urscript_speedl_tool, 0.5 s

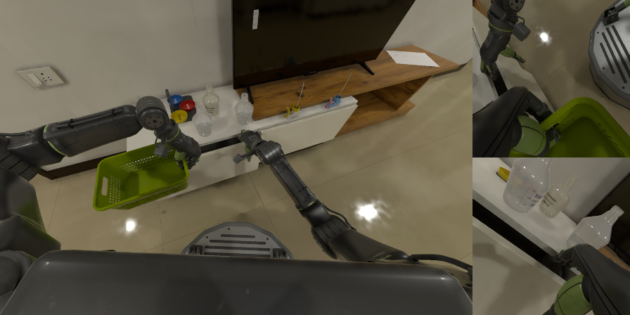R 39 578 452, -11 95 28, -33 -30 90, 96, tips 15 -12 123, 21 104 125, 4 106 126, -13 107 122, -28 104 102. L -179 481 292, -36 92 -17, -88 -39 -26, 0, tips 15 -38 124, 21 -51 125, 5 -51 124, -13 -49 122, -27 -49 110. Base. Camera 973, 0 82 57, 100 0 0

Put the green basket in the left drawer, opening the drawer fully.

speedl(in_tool([0.000, -0.060, 0.043, 0.07, -0.01, 0.00]), a=5) # right
rq_move(0) # right
set_thumb([0.000, 0.000, 0.000]) # right
set_index([0.000, 0.000, 0.000]) # right
set_middle([0.000, 0.000, 0.000]) # right
set_ring([0.000, 0.000, 0.000]) # right
set_little([0.000, 0.000, 0.000]) # right
speedl(in_tool([0.001, 0.000, 0.000, -0.08, 0.01, 0.01]), a=5) # left
rq_move(254) # left
set_thumb([0.000, 0.000, 0.000]) # left
set_index([0.000, 0.000, 0.000]) # left
set_middle([0.000, 0.000, 0.000]) # left
set_ring([0.000, 0.000, 0.000]) # left
set_little([0.000, 0.000, 0.000]) # left
set_base([0.000, 0.000, 0.000])
